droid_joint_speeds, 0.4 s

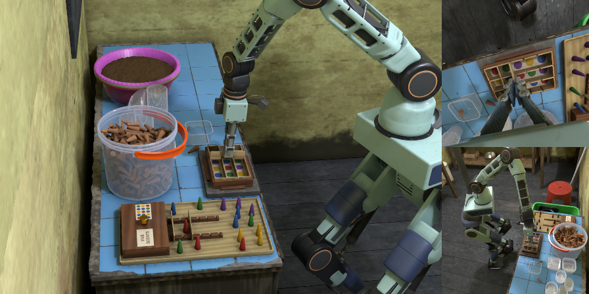R joints 21 45 -32 113 48 32 -66, 349 -336 75, 6 -3 -100, 36 93 -1, 2. Torso joints 264. Base. Camera 1174 1014 1109, -43 -72 -54, -87 49 3

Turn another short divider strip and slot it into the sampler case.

[-0.01, 0.08, -0.01, -0.06, -0.03, 0.05, 0.05, 1.00, 0.000, 0.000, 0.000, 0.000]
